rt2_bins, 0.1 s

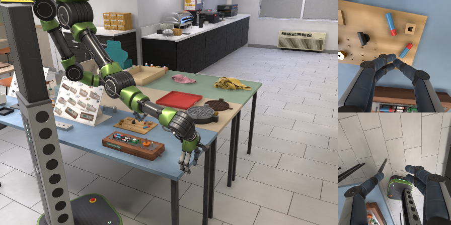R 281 -783 200, 0 0 -100, -95 -31 0, 46, tips 0 -32 145, 12 31 147, -12 31 147. L 503 -15 73, 0 0 -100, 45 -89 1, 0, tips 0 5 145, 12 -5 146, -12 -6 146. Base. Camera -400 -1577 902, 54 74 -40, 80 -59 -2

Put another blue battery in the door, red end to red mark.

0 128 128 128 128 128 128 161 128 128 128 128 128 128 128 128 128 130 129 129 128 128 131 255 128 131 129 128 126 128 128 126 128 128 128 128
